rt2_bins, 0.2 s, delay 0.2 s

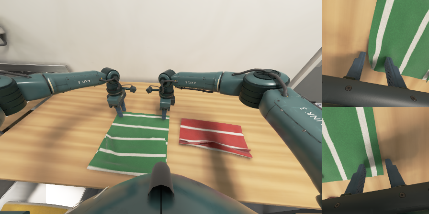R 525 -17 844, -5 5 -100, 100 -8 -5, 40. L 541 212 845, -7 -3 -100, -100 7 6, 40. Base. Head 0 43. Camera 112 0 1283, 73 0 -68, 0 -100 0

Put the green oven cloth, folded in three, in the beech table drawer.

0 128 128 128 128 128 128 162 128 128 128 128 128 128 162 128 128 128 128 128
